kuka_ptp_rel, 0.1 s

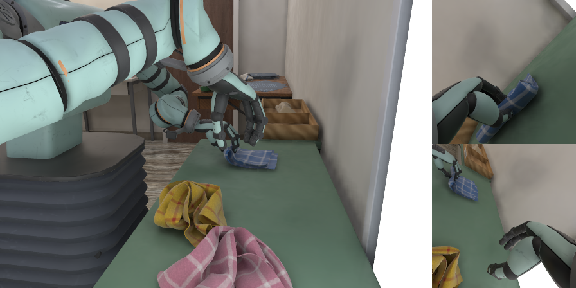R joints 48 66 -28 128 95 -87 48, 443 -176 154, 0 0 -100, 75 66 0, 38, tips 12 14 105, 18 65 105, 3 65 106. L joints 27 51 -64 140 4 -107 117, 396 163 24, 50 3 -86, -86 -5 -50, 1, tips 12 -35 102, 18 -48 104, 3 -49 104. Torso joints 225. Base. Camera 489 -668 297, -15 95 -29, 99 15 -1

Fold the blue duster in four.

R: GRIP(38.2)
L: PTP_REL {A1 -0.13, A2 -0.18, A3 0.66, A4 0.24, A5 1.31, A6 -0.48, A7 -0.24}
L: GRIP(0.0)
